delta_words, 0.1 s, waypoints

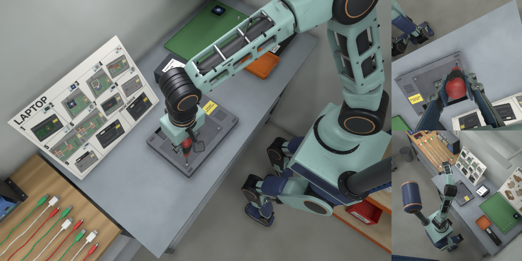R -29 686 292, 0 100 0, -74 0 -68, 31. Base. Camera 884, 0 89 45, 100 0 0

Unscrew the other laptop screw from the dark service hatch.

R up 1 cw 39 close 31 B500499500
